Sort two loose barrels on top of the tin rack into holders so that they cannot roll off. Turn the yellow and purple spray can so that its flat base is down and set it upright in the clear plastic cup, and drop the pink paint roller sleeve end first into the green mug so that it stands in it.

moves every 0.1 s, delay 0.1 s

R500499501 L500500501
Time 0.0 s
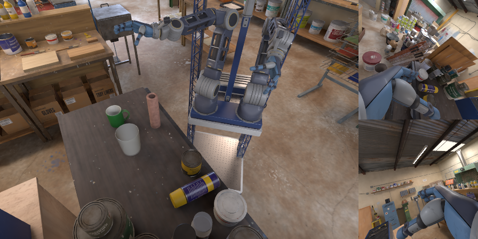C546 R448585443444516419421461547081t513490603i518589604m503590605r489590602e560596516 L576609405413522456451457576081t513510603i518411604m503411605r489410602e626609522

L496503496501501497500
L490508489501502494500
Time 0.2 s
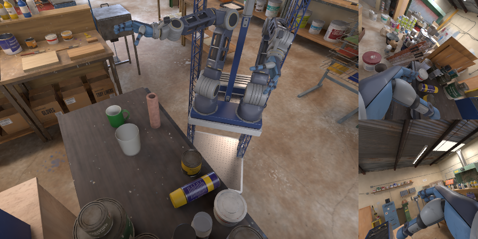C546 R447585443444516419421461547081t513490603i518589604m503590605r489590602e560596516 L575609405413522456450458576081t513510603i518411604m503411605r489410602e626609522

L482512481502502489500
L475515474503503485500
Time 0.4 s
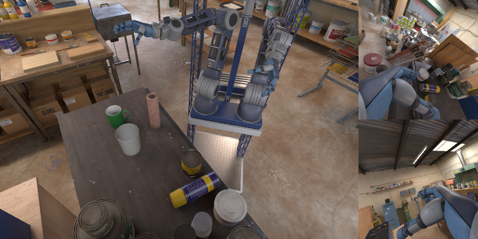C546 R448585443444516419421461547081t513490603i518589604m503590605r489590602e560596516 L573612402414528458449460576081t513510603i518411604m503411605r489410602e625607519

R500500501 L470516470503504483500
L468517469503504483500
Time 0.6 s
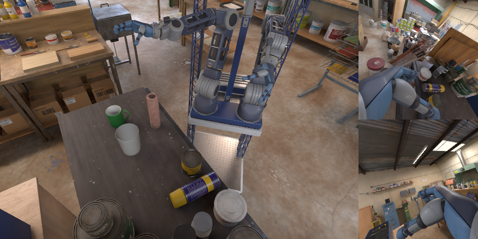C546 R447585443444516419421461547081t513490603i518589604m503590605r489590602e560596516 L567615395417540461446464576081t513510603i518411604m503411605r489410602e620601513

L469516468504504483500
L469515468504504482500
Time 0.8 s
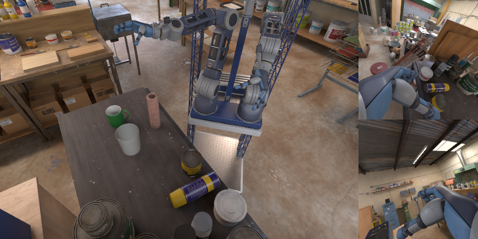C546 R447585443444516419421461547081t513490603i518589604m503590605r489590602e560596516 L560620389422551464444469577081t513510603i518411604m503411605r489410602e614596505

L468515468503504482500
L468516468503504483500
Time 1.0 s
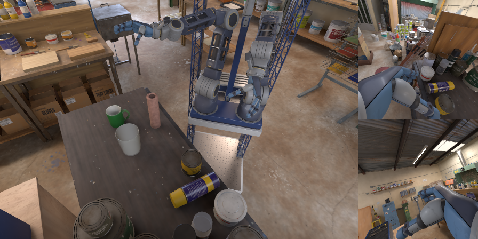C546 R447585443444516419421461547081t513490603i518589604m503590605r489590602e560596516 L553623382429563468443475578081t513510603i518411604m503411605r489410602e608591495

L468516468504504483500
L469517469504504483500
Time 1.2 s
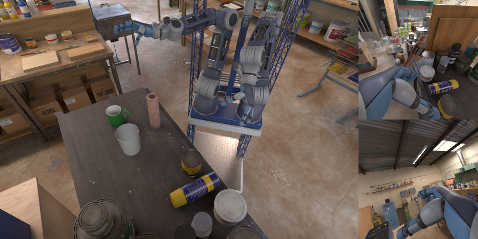C546 R447585443444516419421461547081t513490603i518589604m503590605r489590602e560596516 L546627375437572472442480579081t513510603i518411604m503411605r489410602e603588484

L469518469503504483500
L469519470503504483500
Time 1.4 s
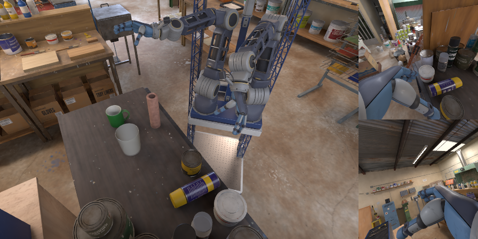C546 R447585443444516419421461547081t513490603i518589604m503590605r489590602e560596516 L540632368446581476442485580081t513510603i518411604m503411605r489410602e601587470

L469520470503504482500e490512424
L469522470503505482500
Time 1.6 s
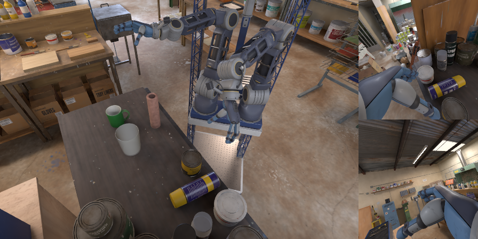C546 R447585443444516419421461547081t513490603i518589604m503590605r489590602e560596516 L533636361456588480443490582081t513510603i518411604m503411605r489410602e600588453

L469524471503505482500
L471525471503504483500
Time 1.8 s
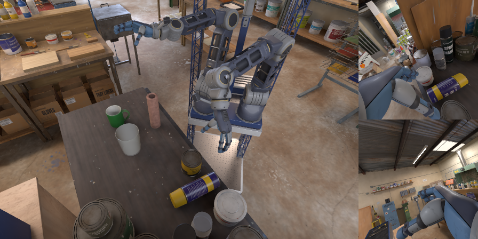C546 R447585443444516419421461547081t513490603i518589604m503590605r489590602e560596516 L527641355468593484445496584081t513510603i518411604m503411605r489410602e596591438

L471527472503504483500
L471528473503504482500
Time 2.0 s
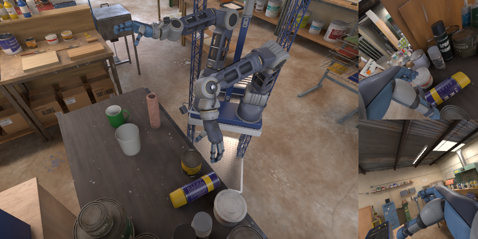C546 R447585443444516419421461547081t513490603i518589604m503590605r489590602e560596516 L521647348480597487448501585081t513510603i518411604m503411605r489410602e589598426

L472530473503504484500
L472532473503504486500
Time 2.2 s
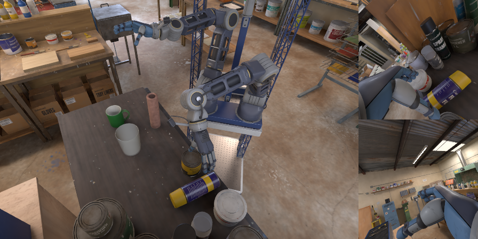C546 R447585443444516419421461547081t513490603i518589604m503590605r489590602e560596516 L515653342493599490451505587081t513510603i518411604m503411605r489410602e579606416

L473535474502502490500
L474537475
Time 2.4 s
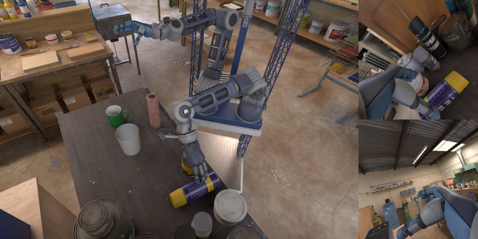C546 R447585443444516419421461547081t513490603i518589604m503590605r489590602e560596516 L509661336502600493454507588081t513510603i518411604m503411605r489410602e569616410

L479535477
L484531481499501500500
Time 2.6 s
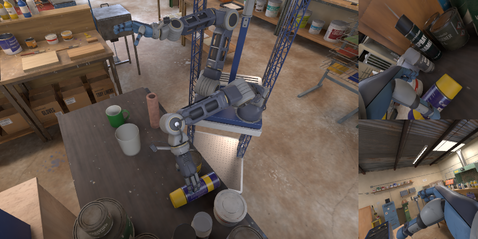C546 R447585443444516419421461547081t513490603i518589604m503590605r489590602e560596516 L504669331504600493454508588081t513510603i518411604m503411605r489410602e560627406

L488525487
L493519492
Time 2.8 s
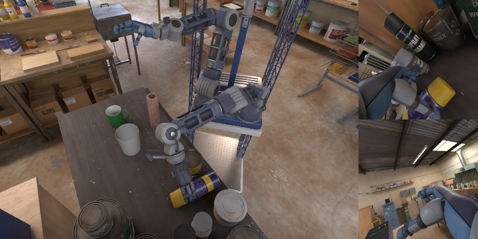C546 R447585443444516419421461547081t513490603i518589604m503590605r489590602e560596516 L500676327505600493454509589081t513510603i518411604m503411605r489410602e554636404

L497512496
hold
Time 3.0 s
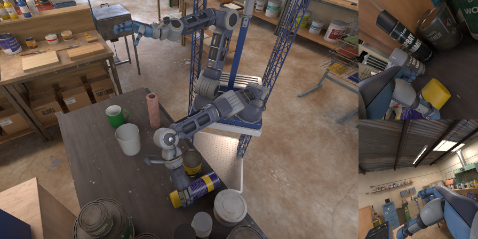C546 R447585443444516419421461547081t513490603i518589604m503590605r489590602e560596516 L499680325505600493454509589081t513510603i518411604m503411605r489410602e552640403

hold
hold
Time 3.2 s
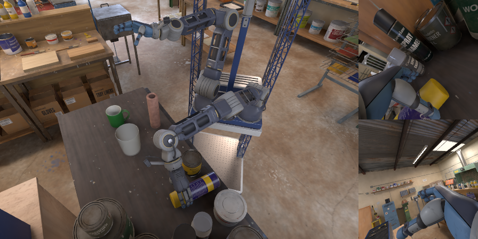C546 R447585443444516419421461547081t513490603i518589604m503590605r489590602e560596517 L499681325504600492454509589081t513510603i518411604m503411605r489410602e551642403

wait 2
L501497502
hold
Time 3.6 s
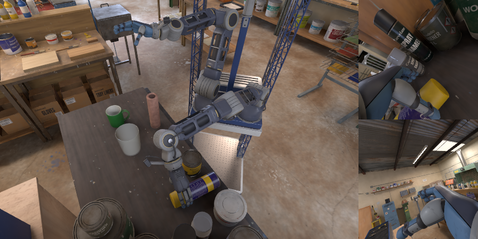C546 R447585443444516419421461547081t513490603i518589604m503590605r489590602e560596516 L499680325504600492454509589081t513510603i518411604m503411605r489410602e551641403

hold
L502502501t500499500i500501500m500501500r500501500
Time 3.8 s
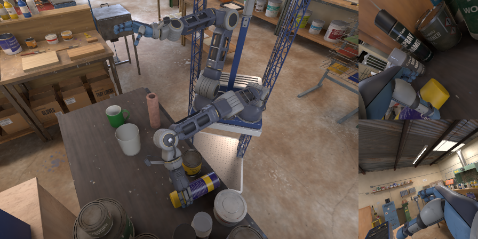C546 R447585443444516419421461547081t513490603i518589604m503590605r489590602e560596516 L499680326504600492454509589081t513510603i518411604m503411605r489410602e551641403

L503513502t500496501i500505501m500505500r500505500
L503524502t500495501i500507501r500505500
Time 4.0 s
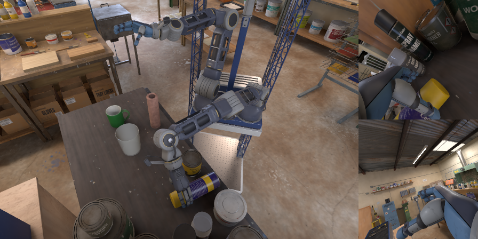C546 R447585443444516419421461547081t513490603i518589604m503590605r489590602e560596516 L499681326504600492454509589081t513510603i518411604m503411605r489410602e552641403

L503528501t500492501i500507501m500505500r500505500e506504492
L503526500i500505500m500505500r500505500
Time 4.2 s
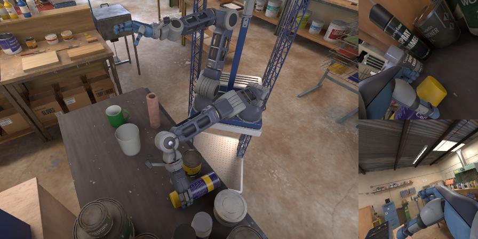C546 R447585443444516419421461547081t513490603i518589604m503590605r489590602e560596516 L500686326504600492454509589079t513507604i518416605m503414605r490414602e553640402

L502519500t500495500i500504500m500505500r500505500
L501511501t500496500i500504500m500505500r500505500
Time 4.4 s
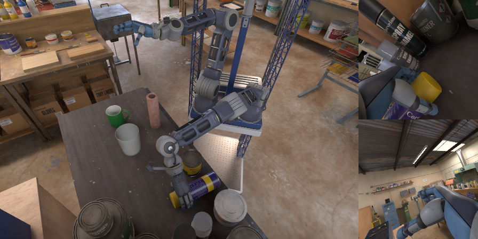C546 R447585443444516419421461547081t513490603i518589604m503590605r489590602e560596516 L500692326504600492454509589071t513502605i518420606m503417605r490417602e554641401

L501505501t500496500i500504500m500505500r500505500
Lt500501500i500504500m500505500r500505500
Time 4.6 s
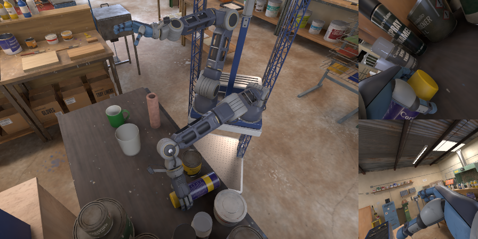C546 R447585443444516419421461547081t513490603i518589604m503590605r489590602e560596516 L500694326504600492454509589066t513500605i518422605m503420605r490420602e555642400

Li500504500m500505500r500505500
Li500504500m500505500r500505500
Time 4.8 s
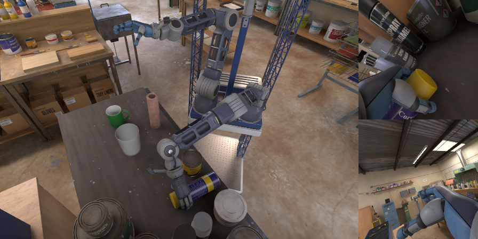C546 R447585443444516419421461547081t513490603i518589604m503590605r489590602e560596516 L500695325504600492454509589062t513499605i518425605m504423605r490423602e555642400

Li500504500m500505500r500505500
Li500499500m500505500r500505500
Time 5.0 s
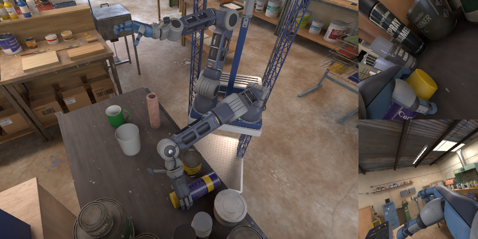C546 R447585443444516419421461547081t513490603i518589604m503590605r489590602e560596516 L500695325504600492454509589061t513501605i518427605m504427605r490427602e555642400

Lm500505500r500505500
Lm500505500r500499500
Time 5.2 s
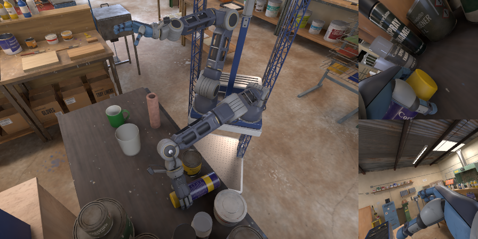C546 R447585443444516419421461547081t513490603i518589604m503590605r489590602e560596516 L500695325504600492454509589060t513501604i518428605m504430605r490429602e555642400

Lt500492501i500504500m500501500r500501500
Lt501474500i500514499m500505499r500503500
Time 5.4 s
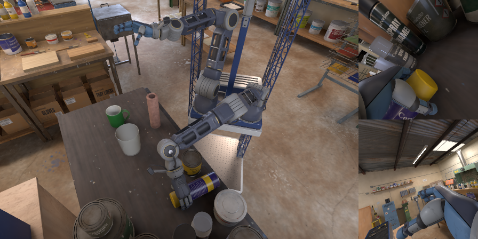C546 R447585443444516419421461547081t513490603i518589604m503590605r489590602e560596516 L500695325504600492454509589061t513502604i518426605m504431605r490430602e555642400

Lt502459495i500522497m500510498r500505500
Lt502459492i499522496m500513496r500507499
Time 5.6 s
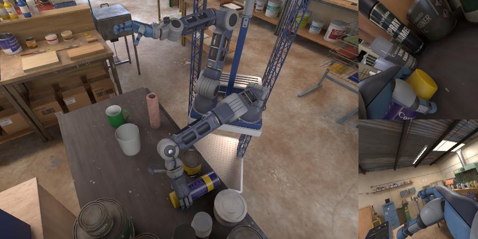C546 R447585443444516419421461547081t513490603i518589604m503590605r489590602e560596516 L500695325504600492454509589055t513498605i518430605m503431605r490429602e555642400

L501497501i499522496m500514496r500508499
L500485501500500501500t501464493
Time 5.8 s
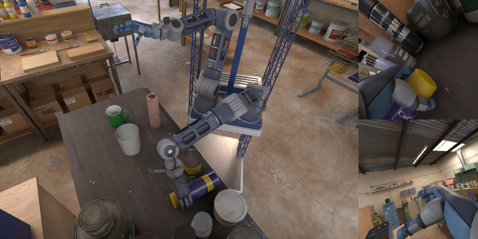C546 R447585443444516419421461547081t513490603i518589604m503590605r489590602e560596516 L500695325504600492454509589051t514494605i518430605m503431605r489429602e555642400

L499471502501501503500r501508499
L498456504501504508500t500465493
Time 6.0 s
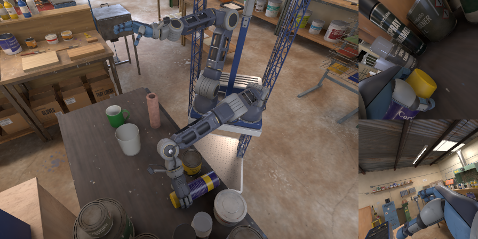C546 R447585443444516419421461547081t513490603i518589604m503590605r489590602e560596516 L500693325504600492454509589050t514493605i517430605m503431605r489430602e555641400

L498445505501507512500
L496442508502509516500
